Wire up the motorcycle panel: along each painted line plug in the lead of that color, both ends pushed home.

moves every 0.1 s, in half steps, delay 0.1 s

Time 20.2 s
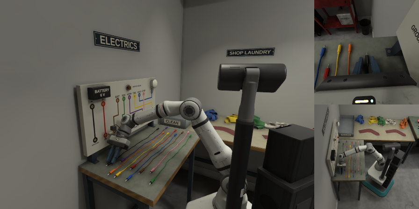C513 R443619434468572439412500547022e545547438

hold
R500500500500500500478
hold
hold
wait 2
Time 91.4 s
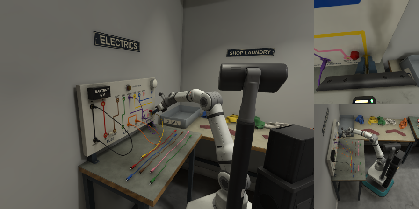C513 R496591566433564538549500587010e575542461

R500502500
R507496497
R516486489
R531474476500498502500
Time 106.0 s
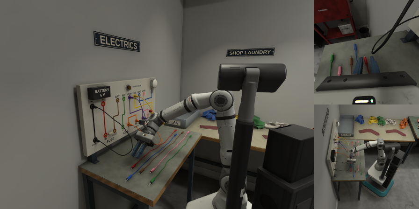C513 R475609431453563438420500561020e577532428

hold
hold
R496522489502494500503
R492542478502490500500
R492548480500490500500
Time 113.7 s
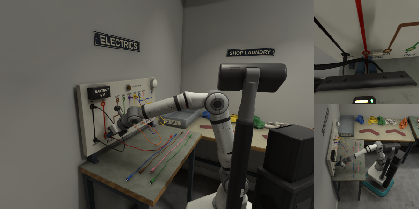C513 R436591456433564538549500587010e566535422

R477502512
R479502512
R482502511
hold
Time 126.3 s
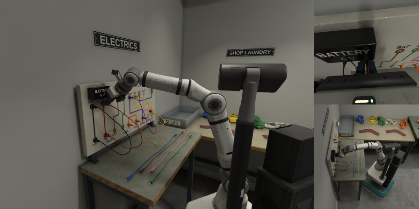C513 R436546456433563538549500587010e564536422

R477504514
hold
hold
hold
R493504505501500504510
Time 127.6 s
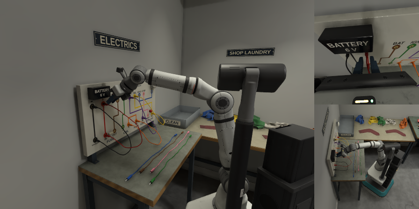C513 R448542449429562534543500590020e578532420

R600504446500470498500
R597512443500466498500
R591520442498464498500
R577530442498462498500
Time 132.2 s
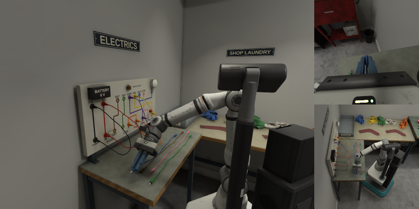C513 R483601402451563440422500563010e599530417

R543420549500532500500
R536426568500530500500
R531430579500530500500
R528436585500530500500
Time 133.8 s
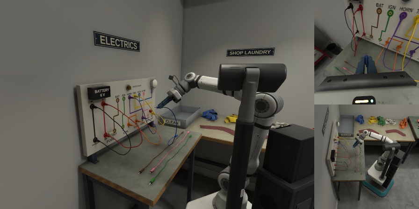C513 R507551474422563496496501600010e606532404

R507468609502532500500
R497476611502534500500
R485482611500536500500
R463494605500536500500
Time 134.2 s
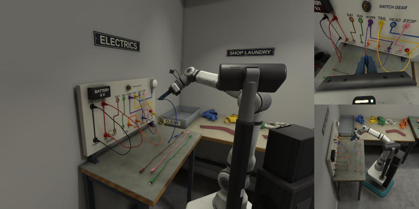C513 R508545497424563515520501598010e599530413

R445506595502536502500
R427518580502532502500
R420522564502526500500
R428522545500518500500
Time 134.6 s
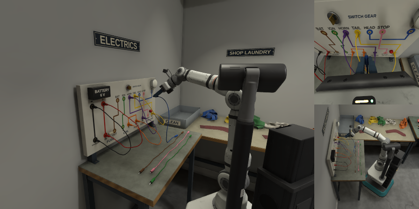C513 R496547516430563533543501590010e590531426

R444514528500510500500
R464506515
R478504510502502500500
hold
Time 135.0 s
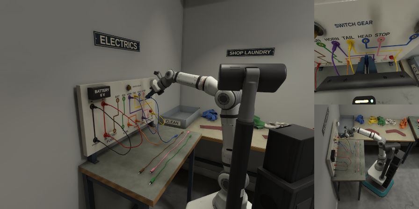C513 R486549522433563538549500587010e585532431

hold
hold
R481490513500500502500
R465482524
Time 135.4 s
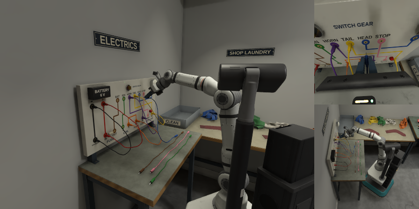C513 R485549523433563539550500587010e585532431

R463486523
R473492513
R480496508
R482500511
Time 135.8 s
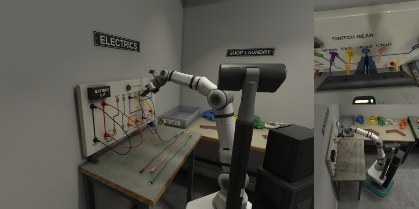C513 R478547527432563539550500587010e578534438

R481502513
R477502514
R475504515
R472506517
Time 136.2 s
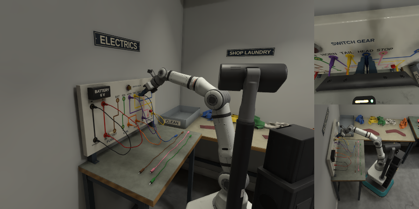C513 R475546528433564538550500587010e575535441

R477506514
hold
hold
hold
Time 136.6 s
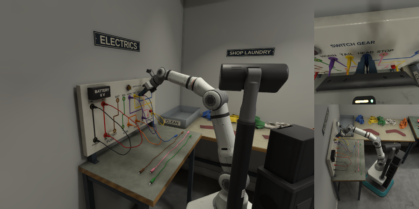C513 R475546529434565538550500587010e574536442

hold
R488506508503500505510
R497506504
R500504502
R502500500
R518484491
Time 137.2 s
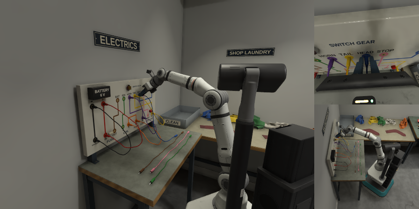C513 R475547529433563538549500587020e575535441

R535474486500504502500
R564464486500514500500
R588464489500522500500
R604480492500530500500
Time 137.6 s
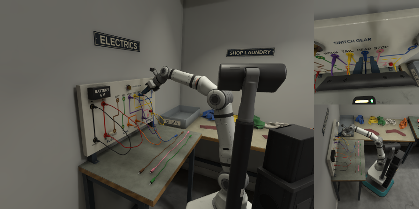C513 R484542527435563543555500583020e583532433

R609504495500534500500
R605528492500536500500
R602542489500536500500
R596554488498536498500
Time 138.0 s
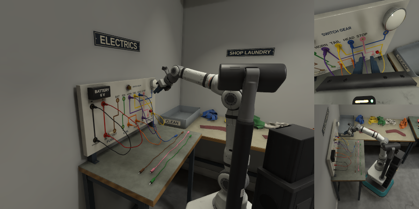C513 R507544525447562557574501568020e596530419

R592564487498536498500
R584572486498536500500
R578578485500536500500
R570586485500536498500
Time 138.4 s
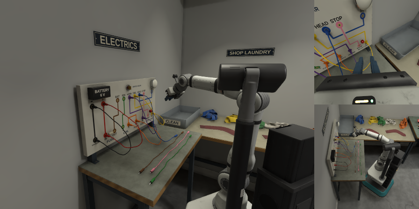C513 R524556522461563568587501549020e603531409

R562590486500536498500
R551592488498536500500
R543594488498538500500
R530590492498538500500
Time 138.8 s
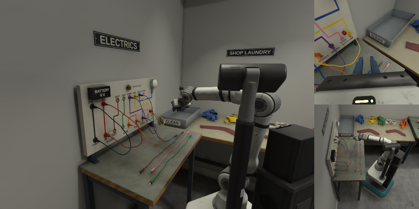C513 R538577519483563576598500522020e609532404

R520584494500538500500
R509576498500538500500
R500566498500538502500
R494556499500538502500
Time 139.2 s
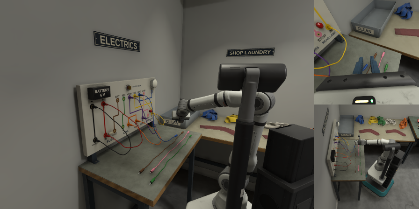C513 R542594517505563578600500494020e603531412

R488548500500538500500
R484540499500538500500
R484534499500538500500
R482528497500538500500
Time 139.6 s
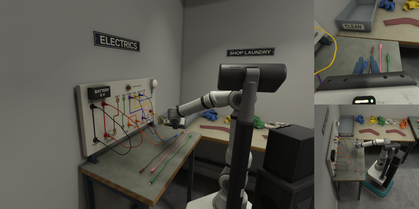C513 R540604517526563574594500467020e590530423

R482526499500536500500
R486518499500528500500
R490510498500518502500
hold
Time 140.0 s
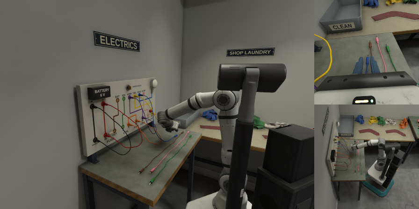C513 R536609517542562566584500446020e580532430

hold
hold
hold
R508522512
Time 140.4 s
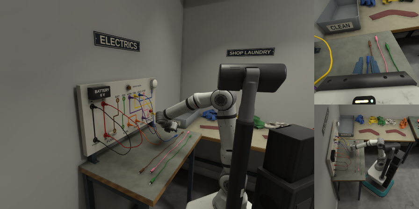C513 R536609517543563565583501444020e580532430

R516544521498500498500
R514550521
R508540512
R503526505
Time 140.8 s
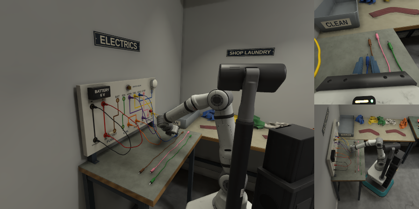C513 R539618520544563564583500444020e576533433

R502516502
hold
hold
R500502500500500500480
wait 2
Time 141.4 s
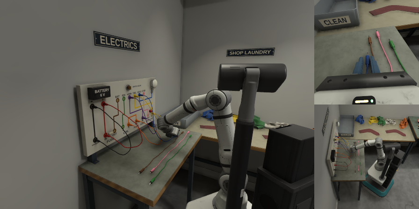C513 R539619521543562565583500444020e576534434

hold
hold
hold
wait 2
R507486497500496502500
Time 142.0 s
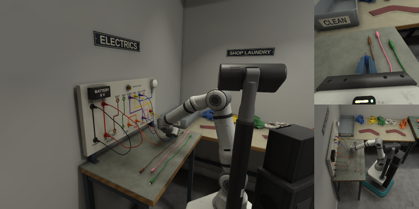C513 R539620520544562565583500444010e576534434

R515470495500490502500
R530470492500478500500
R540482494500468500500
R539482499500464500500
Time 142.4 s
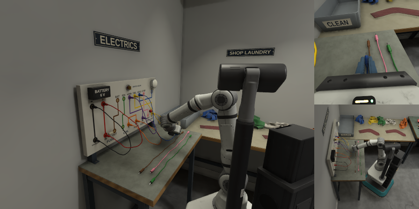C513 R543615519536563569589500454010e586531426

R530472504500462500500
R518460512500462500500
R511446516500462500500
R502436523500462500500
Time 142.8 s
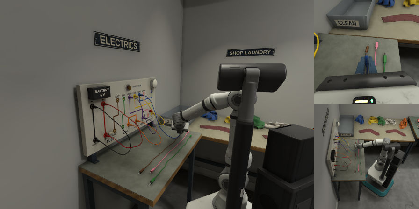C513 R549608521515563576598500480010e599530415

R495430527500462500500
R490426533500462498500
R485424536502462498500
R479424537502462500500
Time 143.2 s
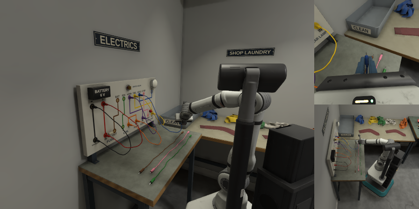C513 R547594527494563577600500508010e603531408

R472426537500460500500
R464426540500460498500
R459430543502460498500
R455432542502460500500
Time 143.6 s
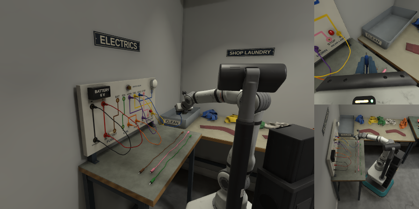C513 R541578535472563572593500536010e599530412

R451436541500460500500
R445438540500460500500
R441442542500462500500
R437444541502462500500
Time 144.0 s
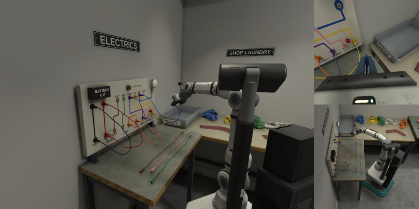C513 R530564544453563562580500561010e594530425

R435446542502462500500
R430448544500460500500
R428454543500462500500
R435468538500472502500
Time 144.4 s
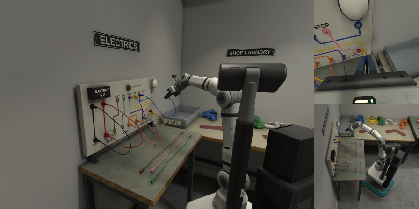C513 R516553554438564546559500580010e586534444

R448480529502484502500
R466490518502492500500
R480496510
hold
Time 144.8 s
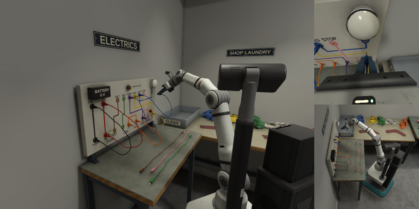C513 R507549559433563539550500587010e581538454

R498500502500500502500
hold
hold
hold
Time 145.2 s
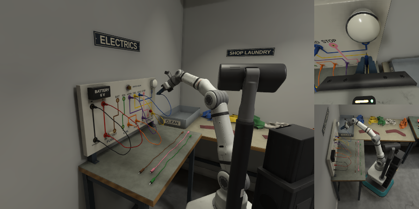C513 R506549560432563539550500587010e581538455

hold
hold
R486490508
R475480515
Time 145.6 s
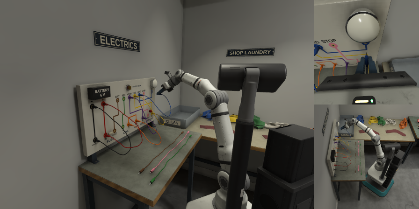C513 R506549560432563539550500587010e580539456

R470484519
R477492514
R480496510
R482498511
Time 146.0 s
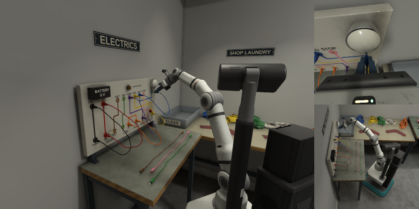C513 R500546563432563539550500587010e576542462

R482500511
R480502510
R477504512
R479504512
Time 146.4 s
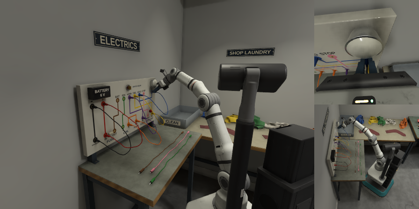C513 R497546565433563539550500587010e573545465

R479504512
hold
hold
R493504505502500502510
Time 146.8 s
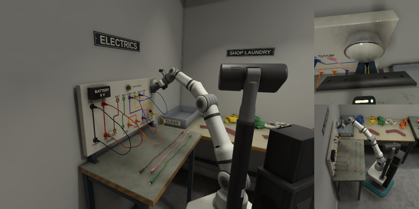C513 R496546566433564538550500587010e572546467

R498504502
R500504502
R504498499
R516484489
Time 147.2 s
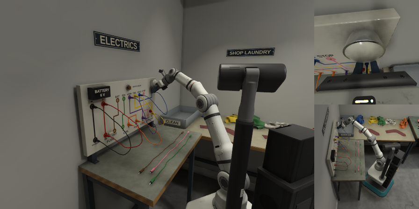C513 R496547566432563538550500587020e573545466

R532474480500498500500
R556464462500492500500
R575458447500486500500
R581462428500482500500
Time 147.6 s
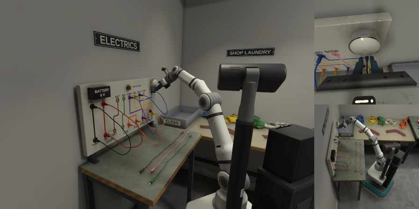C513 R504541560431563536546500589020e580540459

R573474416500478498500
R554490402500472498500
R537502393498470498500
R520516388498472500500
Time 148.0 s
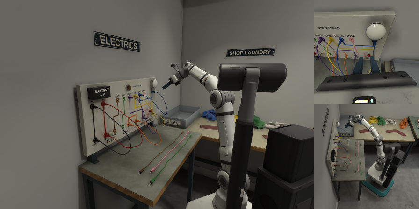C513 R517536544426563526533499594020e587535447

R510524386498472500500
R500530386500472498500
R494534387500472498500
R489536388498472500500
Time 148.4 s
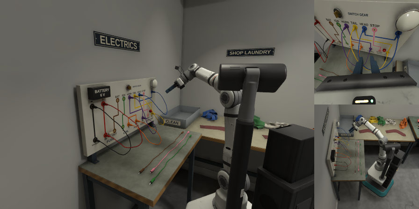C513 R519542518423563509511499599020e594530425

R487538389498474500500
R484540393500474498500
R485542391500474498500
R482544395498474500500
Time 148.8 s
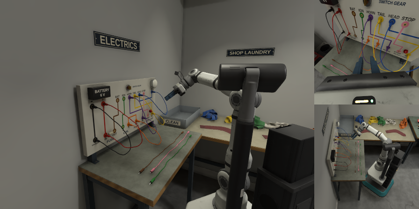C513 R516550494423563494491499600020e599530412

R480544394498474500500
R479546396500474500500
R479546396500474500500
R477548398500474500500
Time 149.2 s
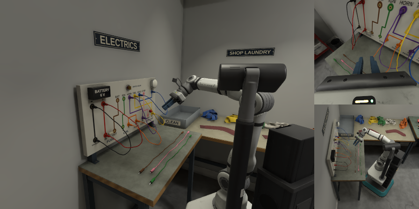C513 R512560471425563479473499596020e605532404

R477548398500474500500
R477550400498474500500
R477552400498474500500
R472554403500472500500
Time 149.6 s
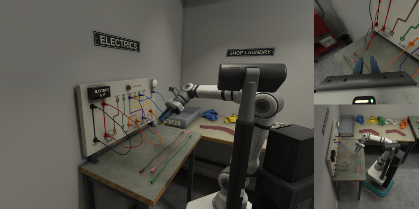C513 R507571450430563465455500590020e612533402

R472556405500472500500
R469560410500472500500
R466564414500470500500
R461574427500466500500
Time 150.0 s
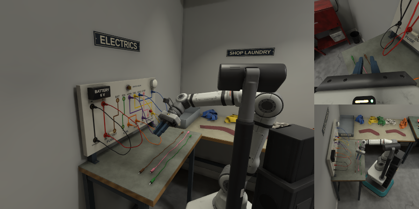C513 R501583430439563452438499579020e612532408

R456582445498464500500
R450588474498464500500
R451588501500464500500
R462568515500472500500
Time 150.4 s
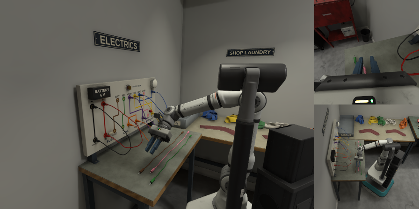C513 R491601420453563438420500560020e593530420

R477542516500484500500
R490518508500492500500
hold
hold
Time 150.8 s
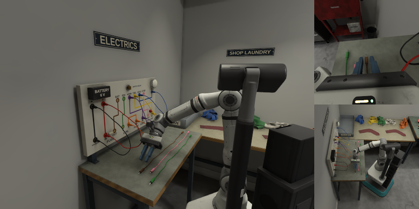C513 R487609423461563432413500550020e584531424

hold
R500500502
hold
R500498502
hold
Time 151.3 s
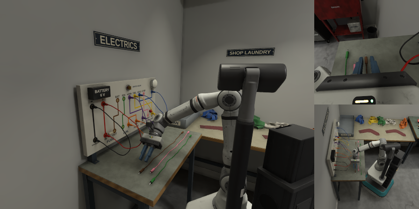C513 R487609423461563433413500550020e584531424

hold
hold
R496522489
R492544478
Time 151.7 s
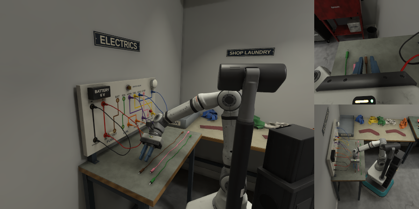C513 R487610422461563433414500550020e584531424

R492550478
R496538487
R499526496502500500500
R498516498
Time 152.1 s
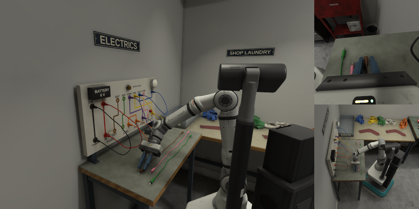C513 R485619419461563433413500550020e580532426

hold
hold
R500500500500500500480
hold
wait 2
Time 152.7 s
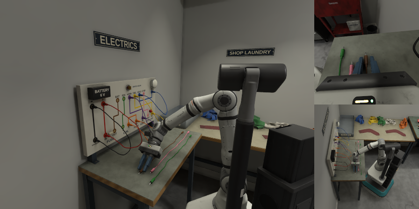C513 R485619419461563433413500550016e579532426

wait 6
R500502498
hold
hold
R505482495500502500500
R514462491500504500500
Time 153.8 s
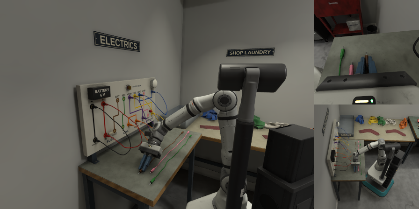C513 R485619419461563433414500550010e580532426

R532442480500514500500
R548432475500526500500
R551428490500534500500
R542428514500536500500
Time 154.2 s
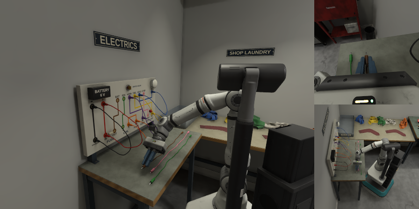C513 R491609415454563438419500559010e595530419

R529430540498536500500
R520428555500536500500
R510428565500538500500
R503430570500538500500
